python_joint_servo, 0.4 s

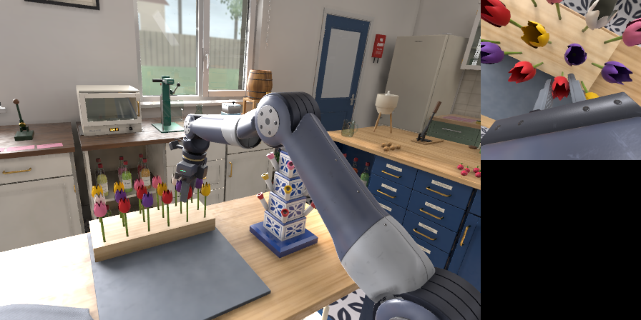R joints -1 59 41 6 73 -37, 714 35 147, 13 11 -98, 59 -81 -1, 29. Torso joints 584. Base. Camera -6 386 553, 75 -57 -34, -59 -80 5
arm.servo_j([-0.017, 1.025, 0.713, 0.112, 1.267, -0.641])
arm.gripper.move(0.029)
torso.move(0.584)
base.move(0.000, 0.000, 0.000)

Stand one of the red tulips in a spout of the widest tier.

arm.servo_j([-0.014, 1.015, 0.700, 0.112, 1.289, -0.641])
arm.gripper.move(0.028)
